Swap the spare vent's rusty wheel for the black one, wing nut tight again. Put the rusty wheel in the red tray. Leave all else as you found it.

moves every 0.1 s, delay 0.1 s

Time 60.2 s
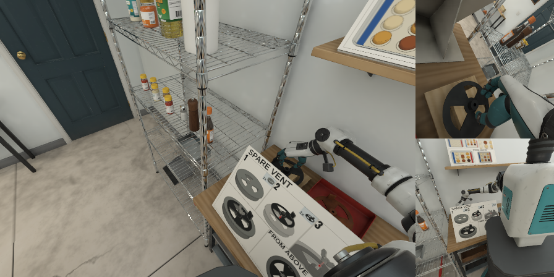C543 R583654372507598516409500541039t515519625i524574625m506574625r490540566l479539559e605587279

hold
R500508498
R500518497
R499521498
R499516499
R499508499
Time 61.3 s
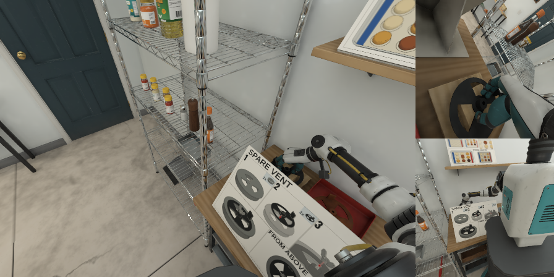C543 R583662371507598516409500541034t515522625i524572625m506572625r490540566l479539559e601594279

Rt500505500i500495500m500495500
Rt500504500i500495500m500495500
Rt500505500i500495500m500495500
Rt500505500i500495500m500495500
Rt500500499i500495500m500495500
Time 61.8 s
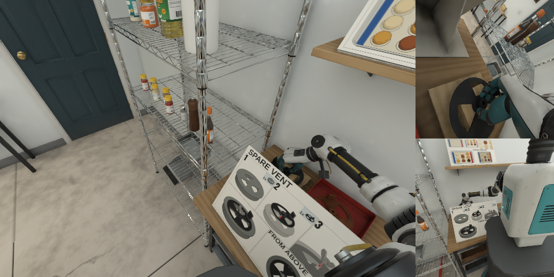C543 R583662371507598516409500541021t515528625i524564625m506564626r490540566l479539559e601594279

Ri500497500m500500499
Rt501511497i499496499m500496498r500500499l500500499
Rt502521494i499493497m500492496r500500497l500500498
Rl501500497
Rr500500497
Rt501517495m499491497r500500497l501501497
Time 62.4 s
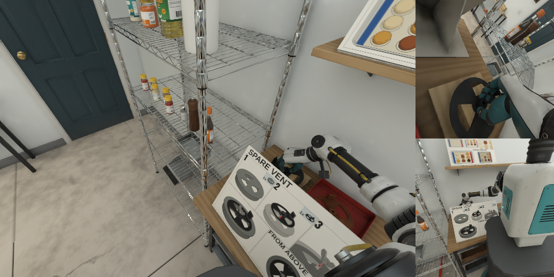C543 R583663371507598516409500541017t515530624i524562625m507563625r490540563l479539557e600594279

Ri498493498r500500497
Rr500500497l500500498
Rr500500497l500500498
hold
hold
Rr500501498l500501498
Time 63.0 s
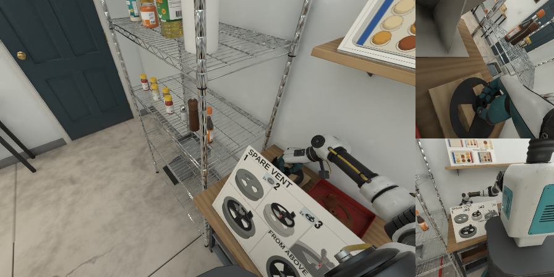C543 R583663371507598516409500541017t515530624i523562625m506563625r490540558l479540552e601594279

R498498500
hold
Rr499502499l500501499
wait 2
R499488500
R499478500500501500500
R497471500500502500500t501518494i499492497m500490495r500501500
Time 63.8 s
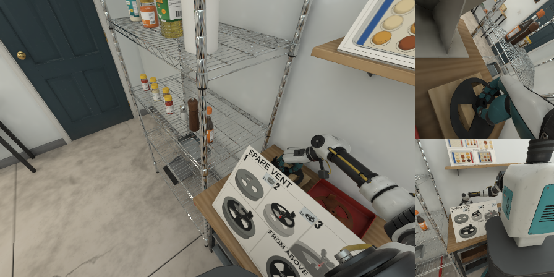C544 R583660371507599516409500541017t515531624i523562625m506564626r490542556l478542551e602591279

R493471499500504500500t502520494i499490497m500488495
R488476499500505500500t502522492i498489496m500487494
R483481499500505500500t502523492m499487494
R475486499500506500500
R469487500501507500500
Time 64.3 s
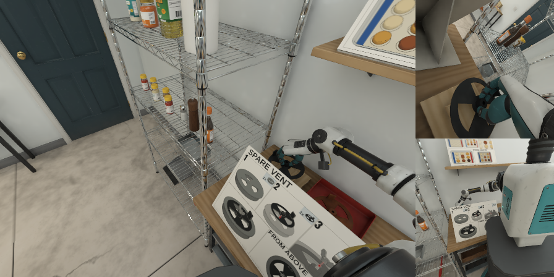C543 R578650372508599515412500547016t515531624i523561625m506563626r490543556l478542551e607582278

R467488500501507500500
R470488500500506500500
R480491500500504500500
hold
hold
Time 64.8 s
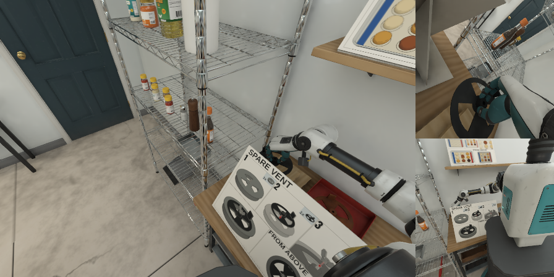C543 R566646372510599514417500556016t515531624i523561625m506563626r490543556l478542551e605588277

hold
hold
hold
R498498498
hold
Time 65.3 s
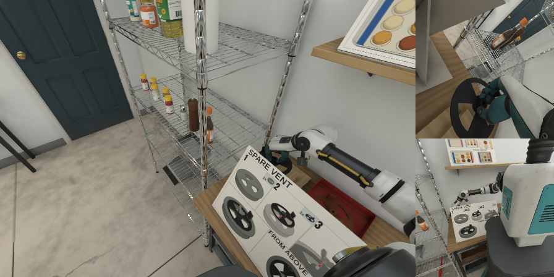C544 R565646372510598514417500556016t515531624i523561625m506563626r490543556l478542551e605588277

hold
hold
B499500498
B495499490
B488499478
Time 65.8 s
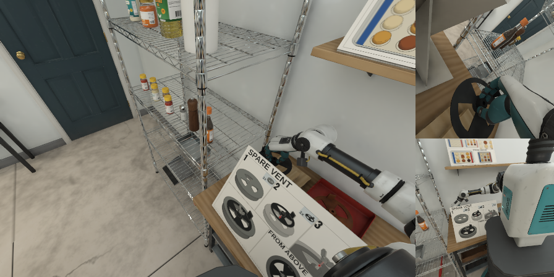C544 R566646371510599514417500556016t515531624i523561625m506563626r490543556l478542551e605588276

B482499466
B476499456
B471498447
B466498439
B463499431
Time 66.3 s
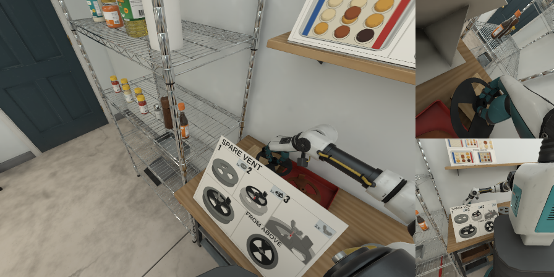C544 R566646371510599514417500556016t515531624i523561625m506563626r490543556l478542551e605587276

B460499426
Rt501523492 B458499422
B456499420
B457499419
B458499421
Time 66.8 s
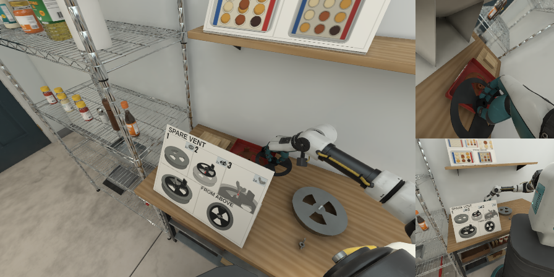C544 R565646372510599514417500556016t515531624i523561625m506563626r490543556l478542551e604588277

B460499425
B462498431
B467498439
B471499446
B476499455
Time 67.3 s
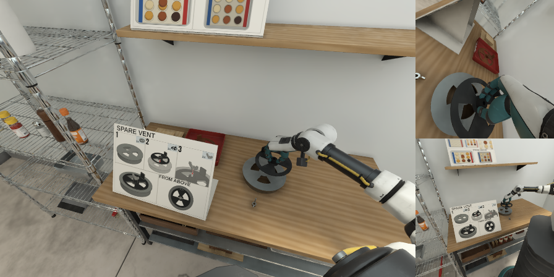C543 R565646372509598515417500556016t515531624i523561625m506563626r490543556l478542551e604588278

B481499466
B487499477
B494500488
hold
hold
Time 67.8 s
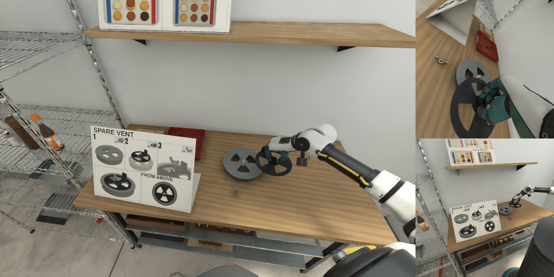C543 R565646372510598515417500556016t515531624i523561625m506563626r490543556l478542551e604588278

hold
hold
hold
R487497504500507500500
R473497511500514500500t501523492m500486493
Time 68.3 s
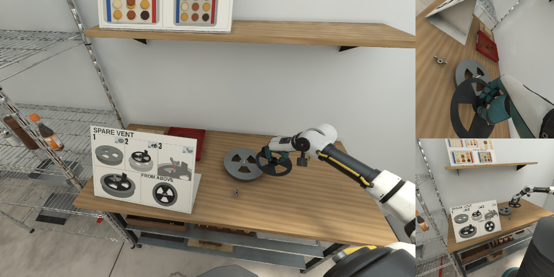C543 R564646373510598514419500558016t514531624i523561625m506563626r490543556l478542551e603591277

R462495516500518500500
R461493518501518499500
R462493518501518500500
R465495516501518500500
R470498513500517500500
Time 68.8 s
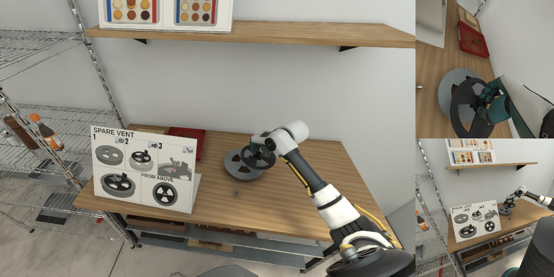C544 R547645381514599510440500580016t514531624i523561625m507563625r490543556l478542551e576618283

R476502510500516499500
R483505507501514499500
R488508504501512500500
R493511501501510500500
R497511500500507500500
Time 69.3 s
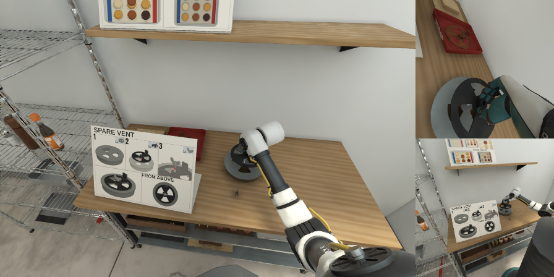C544 R540649385516599507461500592016t514531624i523561625m507563625r490543556l478542551e557625285

R498507499
R499501499501501499500
hold
hold
R499496499500500500500
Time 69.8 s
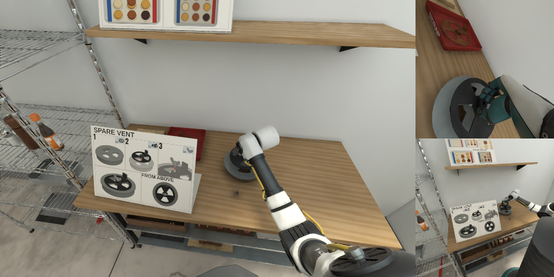C544 R539652385517598507464500593016t514531624i523561625m507563625r490543556l478542551e555626285

hold
hold
hold
hold
R500496498
hold
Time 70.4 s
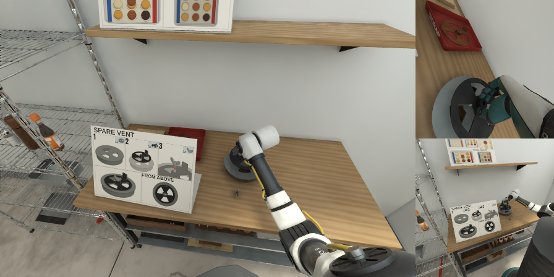C544 R539652385516598506464500593016t514531624i523561625m507563625r490543556l478542551e555626285

hold
hold
R499498499501500500500
R499500498502499500500
R498502498502499500500t503523492i499491497
R498503498503499500500
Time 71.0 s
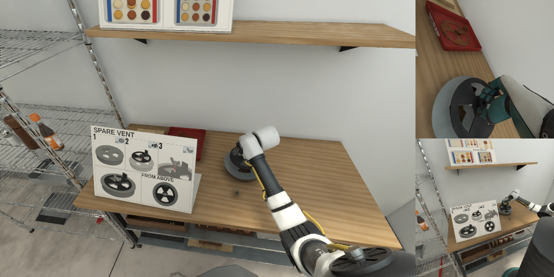C544 R539652385516598508463499593016t514531624i523561625m507563625r490543556l478542551e555627284

R498503498
R498503498
R498502499
R499503499
R499503499
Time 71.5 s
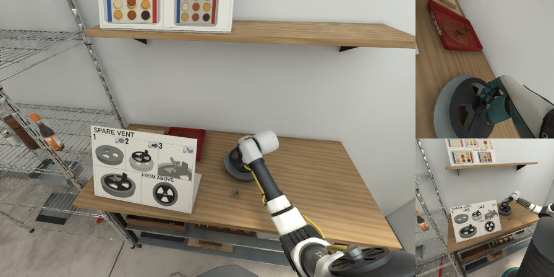C544 R539655385516598510463497593016t515531624i524561625m507563625r490543556l478542551e555628282

R499503498
R499501498
hold
hold
hold
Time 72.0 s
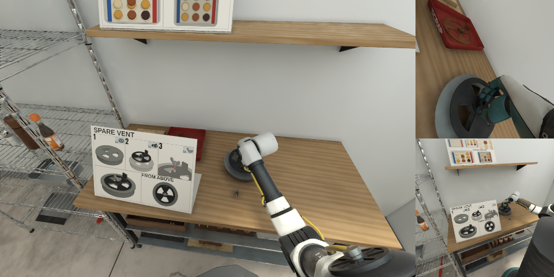C544 R539657385516598510463497593016t515531624i524561625m507563625r490543556l478542551e555628282

R499501498
R499506498
R499507498
R499505498
R499503498
R500503498t501517495i499493498m499489495
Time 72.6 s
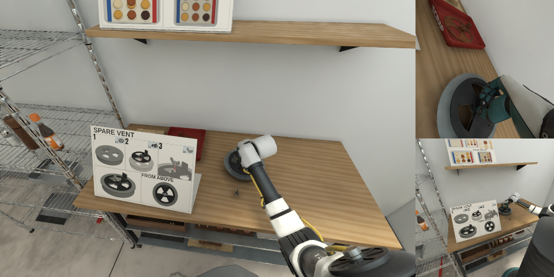C544 R539661385516598510463497593016t515531624i524561625m507563625r490543556l478542551e554628281

Rt500506498i500498499m499496498
Rt500499500i500501500m500501500
Rt500497500i500503500m500503500
Rt500495500i500505500m501504500
Rt500489500i500512500m500510499r500498503l500499504
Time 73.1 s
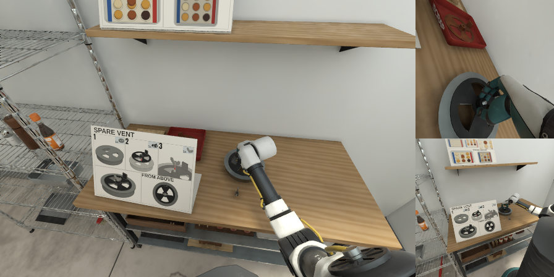C543 R539662385516598510463497593021t515528624i524564625m507566626r490543556l478542551e554629281

Rt500491500i499510500r500497504l500499503
Rt500495500i499506500m499505500r500499505l501498505
Rr500500503l500500503
Rr500500502l500500503
R499497499r500500502l500500503
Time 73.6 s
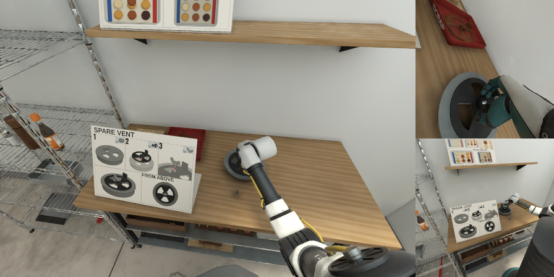C543 R539662385516598510463497593040t515519624i523574625m506575625r490541562l478540556e554629281

R499489499r500500502l500500502
R499479499r500500502
R499471500r500500502l501500501
R499470499r500500502
R499479499
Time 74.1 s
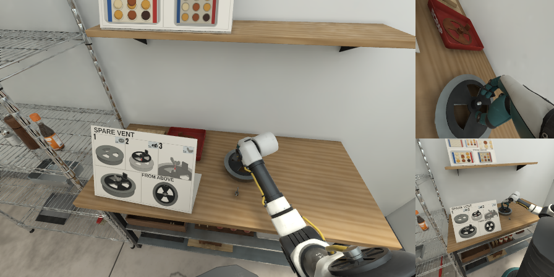C543 R539654385516598510463497593039t515519624i523574625m506574625r490541565l478540559e556627283

R499491499l500499501
hold
hold
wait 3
Rt500497501i500505501m500496498
Rt500487502i498515502m499483487
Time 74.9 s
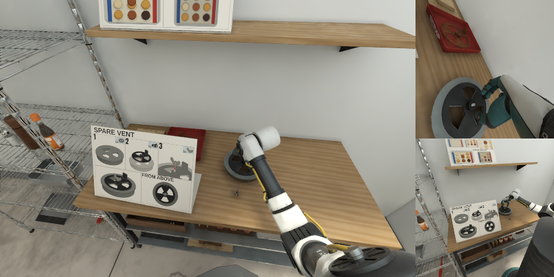C543 R539650385516598510463497593040t515519624i523574625m506574625r490541566l478539560e556627284

Rt500477500i496525500m499471467
Rt500474498i493522498m500476458
Rt500481497i494516497m501488465
Ri496508498m501498486
Rm501499494
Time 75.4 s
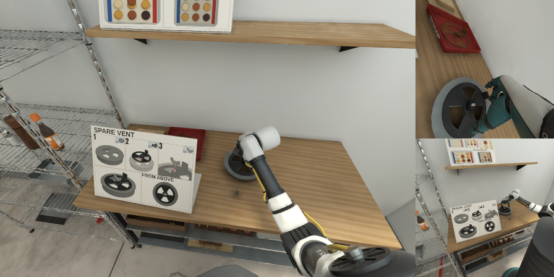C543 R539650385516598510463497593068t515490624i516604624m506544578r490541566l478539560e556627284

Rm500500497
R499498497500498500500t500510501i499495501
R495501485500493499500t500516501i499488501
R491504472500487499500t500515501i500488501
R488504463499483500500t500512500i500491499
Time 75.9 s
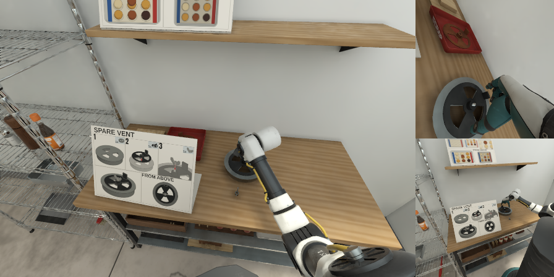C544 R538651381516598511457497590053t515501624i515595626m506544575r490541566l478539560e559628279

R488501462499482500500t500513500i500491499
R488501461499481500500t500513500i500489500
R488503462499481500500t500512500i500487500
R488506464498482500500t500509500i500488500
R489509467498482500500t500500499i500497500
